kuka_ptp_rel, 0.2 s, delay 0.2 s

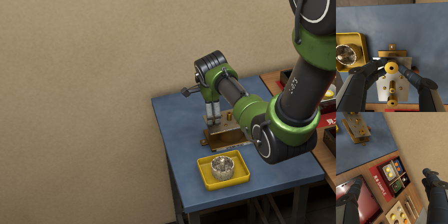R joints -26 19 100 20 -114 28, 583 68 311, 58 33 -75, 81 -11 58, 126, tips 0 -75 146, 12 74 147, -12 74 147. L joints 26 13 76 12 -52 161, 561 433 97, -3 -1 -100, 98 19 -3, 23, tips 0 22 146, 12 -19 147, -12 -18 147. Torso joints 833. Base. Camera -458 370 965, 76 15 -63, 10 -99 -11

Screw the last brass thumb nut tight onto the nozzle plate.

R: PTP_REL {A1 0.00, A2 -0.04, A3 0.08, A4 0.01, A5 -0.02, A6 0.01}
L: PTP_REL {A1 2.44, A2 2.19, A3 -3.01, A4 13.49, A5 -8.72, A6 -26.12}
L: GRIP(4.9)
L: SET_thumb({thumb_x 0.0, thumb_y -9.1, thumb_z -3.4})
L: SET_index({index_x 0.0, index_y 7.1, index_z -2.1})
L: SET_middle({middle_x 0.0, middle_y 6.7, middle_z -2.4})
